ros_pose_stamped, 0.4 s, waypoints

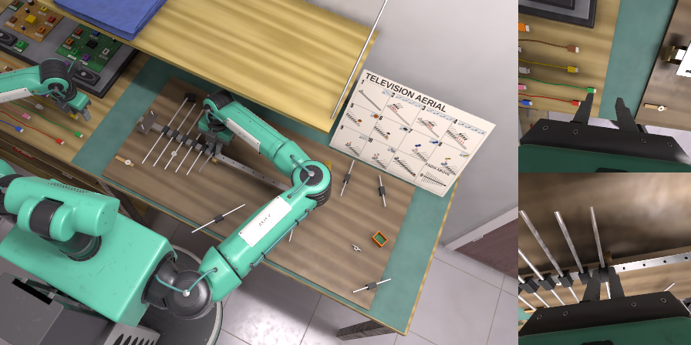R 526 -44 70, -25 -1 -97, 0 -100 1, 15. L 412 383 122, 1 0 -100, 1 -100 0, 40. Base. Camera 8 -413 1343, 37 15 -92, 45 -89 4
right_pose: {position: {x: 0.5259, y: -0.0438, z: 0.0704}, orientation: {x: 0.992, y: 0.000, z: -0.124, w: 0.003}}
right_gripper: {position: 0.0150}
left_pose: {position: {x: 0.4122, y: 0.3834, z: 0.1217}, orientation: {x: 1.000, y: 0.004, z: 0.006, w: 0.002}}
left_gripper: {position: 0.0400}
base: {forward: 0.0000, left: 0.0000, turn_left: 0.000}

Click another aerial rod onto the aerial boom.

right_pose: {position: {x: 0.5177, y: -0.0435, z: 0.0679}, orientation: {x: 0.999, y: 0.000, z: -0.051, w: 0.001}}
right_gripper: {position: 0.0000}
left_pose: {position: {x: 0.4122, y: 0.3830, z: 0.1219}, orientation: {x: 1.000, y: 0.000, z: 0.000, w: 0.000}}
base: {forward: -0.0001, left: 0.0001, turn_left: 0.001}
